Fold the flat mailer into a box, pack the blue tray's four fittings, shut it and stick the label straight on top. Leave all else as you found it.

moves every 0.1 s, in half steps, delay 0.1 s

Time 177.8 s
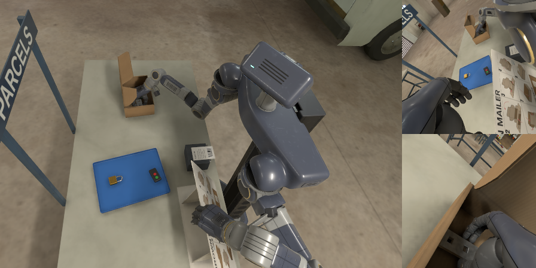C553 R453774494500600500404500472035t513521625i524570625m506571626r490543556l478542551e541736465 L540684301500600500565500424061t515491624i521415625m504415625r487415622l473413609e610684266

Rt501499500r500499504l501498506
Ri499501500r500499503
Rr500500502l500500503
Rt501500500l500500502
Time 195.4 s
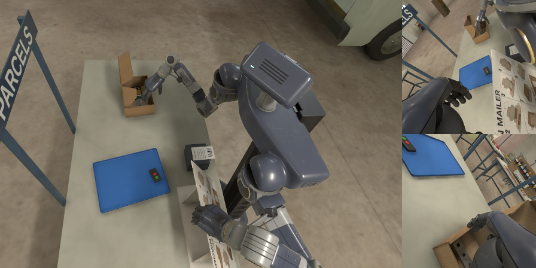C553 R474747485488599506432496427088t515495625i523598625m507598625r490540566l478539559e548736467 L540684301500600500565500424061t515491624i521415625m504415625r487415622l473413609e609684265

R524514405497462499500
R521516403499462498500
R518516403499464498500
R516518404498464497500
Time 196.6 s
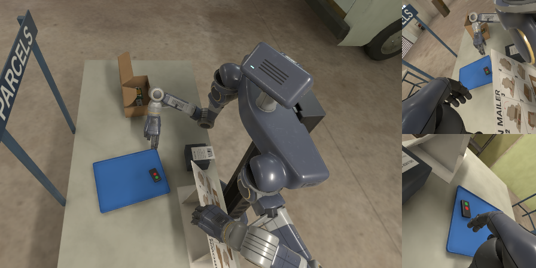C553 R483757421494600497508497400088t515495625i523598625m507598625r490540566l478539559e547742453 L540684301500600500565500424061t515491624i521415625m504415625r487415622l473413609e609684265

R511502402502464496500
R512498404502464496500
R513496406502466496500
R513500413502468496500e428474492
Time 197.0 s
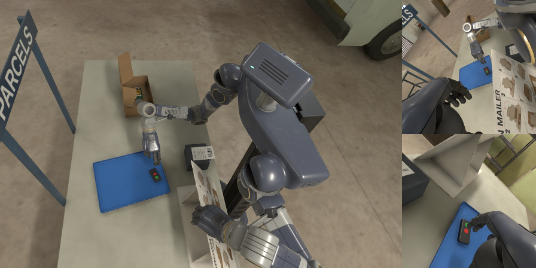C553 R485758399498600498535499406088t515495625i523598625m507598625r490540566l478539559e534738455 L540684301500600500565500424061t515491624i521415625m504415625r487415622l473413609e609684265

R511512433502474499500e447480489
R509522456500482500500
R505528478
R501526494
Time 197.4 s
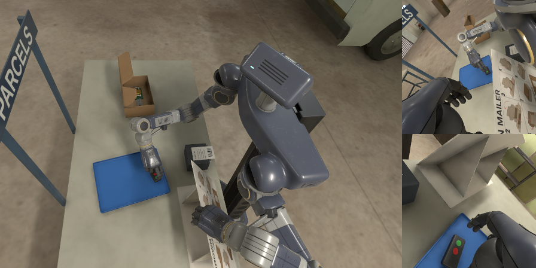C553 R488760384500600500553500415088t515495625i523598625m507598625r490540566l478539559e523734453 L540684300500600500565500424061t515491624i521415625m504415625r487415622l473413609e610684266

R502516503500500500500
hold
R501500502
hold
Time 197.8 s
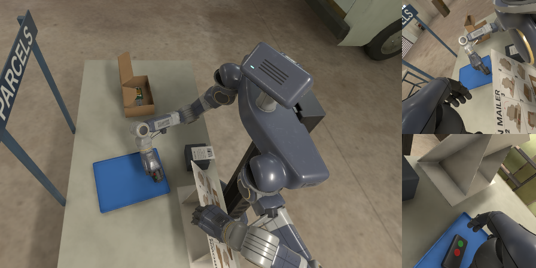C553 R488764383500600500554500416088t515495625i523598625m507598625r490540566l478539559e524735452 L540684301500600500565500424061t515491624i521415625m504415625r487415622l473413609e610684266

R501500502
R501510502
R501520502
R504528502
R504532502
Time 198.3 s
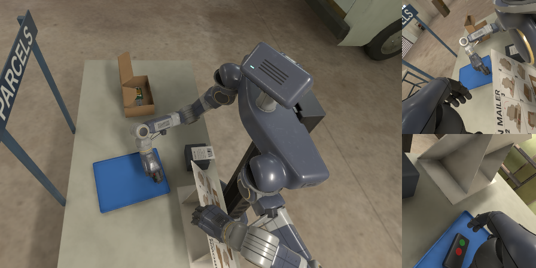C553 R488767383500600500554500416088t515495625i523598625m507598625r490540566l478539559e524735452 L540684301500600500565500424061t515491624i521415625m504415625r487415622l473413609e610684266

R501528502498498501500
R501522502
R501516502500500500500
R501510502
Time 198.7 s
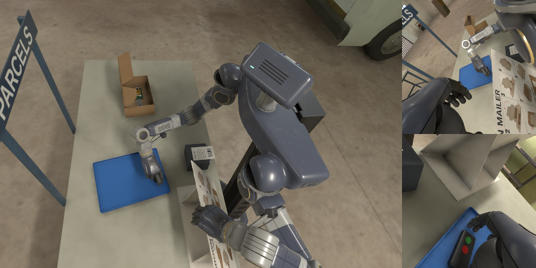C553 R488773383500600500555500416088t515495625i523598625m507598625r490540566l478539559e527737451 L540684301500600500565500424061t515491624i521415625m504415625r487415622l473413609e610684266

R501504502
hold
Rt500504500i500496500m500496500
Ri500495500m500495500
Rt500504500
Rt500504500i500496500m500495500
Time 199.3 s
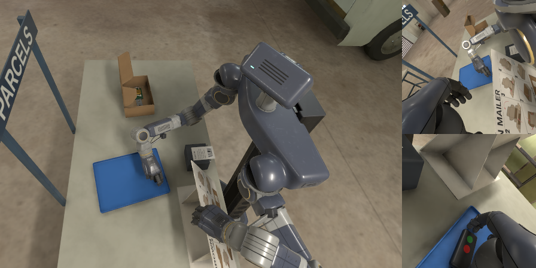C553 R488774383500600500554500416082t515498625i523595626m506595625r490540566l478539559e527737451 L540684301500600500565500424061t515491624i521415625m504415625r487415622l473413609e610684266

Rt500504500i500496500m500495500
R501500502t500504500i500496500m500495500
Rt500504500i500496500m500495500
Rt500504500i500496500m500495500
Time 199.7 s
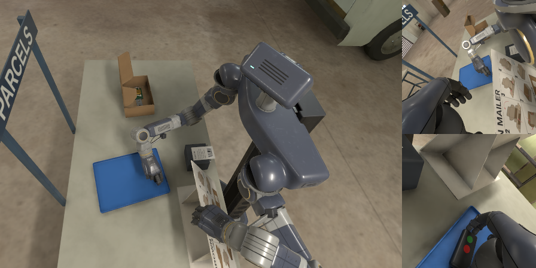C553 R488774383500600500554500416072t515503625i523590626m506590625r490540566l478539559e527737451 L540684301500600500565500424061t515491624i521415625m504415625r487415622l473413609e610684266

Rt500499500i500495500m500495500
Rt500504500i500499500m500498500
Rt500513500i500496500m500495500r500500498l501500498
Rt501523499i500493500m500492499r500500497
Rt501523499i499491500m500491499l501500497
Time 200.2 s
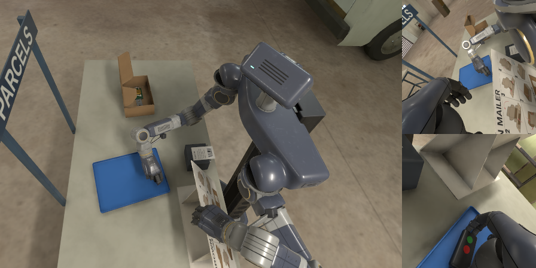C553 R488774383500600500554500416069t515504624i523588625m507587625r490540566l478539559e527737451 L540684301500600500565500424061t515491624i521415625m504415625r487415622l473413609e610684266

Rt501523498i499488499m499488498r500500497
Rt501523498r500500497l501500498
Rl500500498
R501498502i500489500r500500497l500500498
R501492502
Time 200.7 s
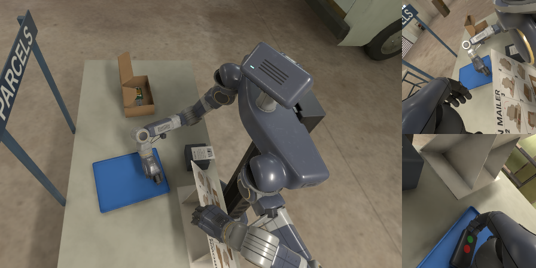C553 R488774383500600500554500416067t515505625i523587625m506587625r490540561l479540555e527737451 L540684301500600500565500424061t515491624i521415625m504415625r487415622l473413609e610684266

R501482502m500489499r500501497l500501498
R501472502
R503466501
R504476502r500501498l500501498
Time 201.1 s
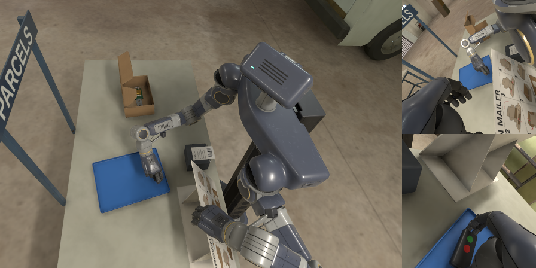C553 R488770383500600500554500416067t515506625i524587625m506587625r490541558l479540553e526736451 L540684301500600500565500424061t515491624i521415625m504415625r487415622l473413609e610684266

hold
hold
Rr500501499
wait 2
R499500503
hold
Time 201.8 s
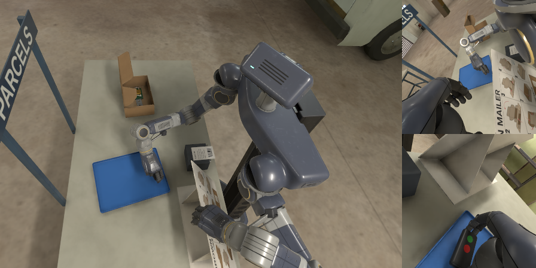C553 R488768383500600500554500416067t515506625i524587625m506587625r490542556l478541551e525736451 L540684301500600500565500424061t515491624i521415625m504415625r487415622l473413609e610684266

hold
hold
R500482507500502500500
R495466515498504501500
R487460535497512502500
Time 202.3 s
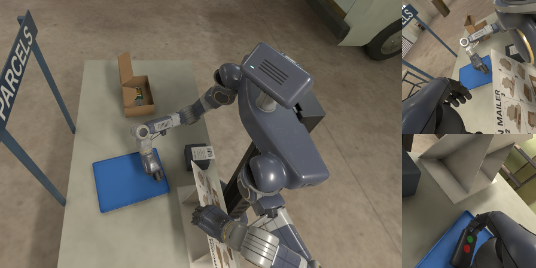C553 R488767383500600500554500416067t515506625i524587625m506587625r490542556l478541551e525736451 L540684301500600500565500424061t515491624i521415625m504415625r487415622l473413609e610684266

R478464557494522502500
R470474579494530502500e534506526
R467484593495534503500
R472488600495536503500
